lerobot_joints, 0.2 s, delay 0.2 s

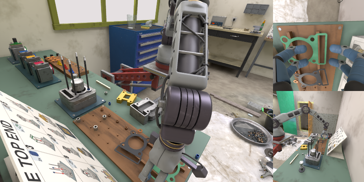R joints 59 60 66 -2 56 32, 643 -612 32, -4 1 -100, 1 -100 -1, 49, tips 18 -33 131, 18 32 131, -18 33 132, -18 -33 131. Torso joints 395. Camera 717 -840 445, -53 66 -53, 75 66 7
{"j1.pos": 59.2, "j2.pos": 60.1, "j3.pos": 65.9, "j4.pos": -2.4, "j5.pos": 55.8, "j6.pos": 31.6, "grip.pos": 39, "thumb_x.pos": 18.4, "thumb_y.pos": -32.6, "thumb_z.pos": 131.5, "index_x.pos": 18.4, "index_y.pos": 32.5, "index_z.pos": 131.4, "middle_x.pos": -18.4, "middle_y.pos": 32.6, "middle_z.pos": 131.5, "ring_x.pos": -18.4, "ring_y.pos": -32.6, "ring_z.pos": 131.2, "t1.pos": 394.7}

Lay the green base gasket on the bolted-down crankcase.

{"j1.pos": 59.7, "j2.pos": 60.7, "j3.pos": 67.2, "j4.pos": -0.6, "j5.pos": 52.4, "j6.pos": 30.1, "grip.pos": 31, "thumb_x.pos": 18.4, "thumb_y.pos": -27.6, "thumb_z.pos": 130.5, "index_x.pos": 18.4, "index_y.pos": 27.5, "index_z.pos": 130.4, "middle_x.pos": -18.4, "middle_y.pos": 27.6, "middle_z.pos": 130.5, "ring_x.pos": -18.4, "ring_y.pos": -27.6, "ring_z.pos": 130.2, "t1.pos": 394.7}
